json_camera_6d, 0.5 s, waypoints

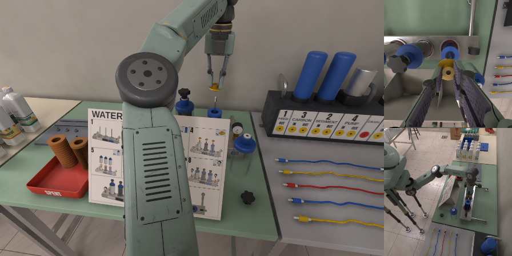R 80 -158 606, -1 80 60, 99 8 -10, 19. Base. Camera 544, 0 -79 -61
{"arm": {"position": [0.080, -0.158, 0.606], "rotation": [0.131, -0.597, 0.791, 0.991, 0.084, -0.101], "gripper": 0.019}, "base": [0.000, 0.000, 0.000]}

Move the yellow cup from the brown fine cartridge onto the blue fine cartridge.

{"arm": {"position": [0.086, -0.144, 0.618], "rotation": [0.131, -0.601, 0.789, 0.991, 0.080, -0.104], "gripper": 0.014}, "base": [0.000, 0.000, 0.000]}
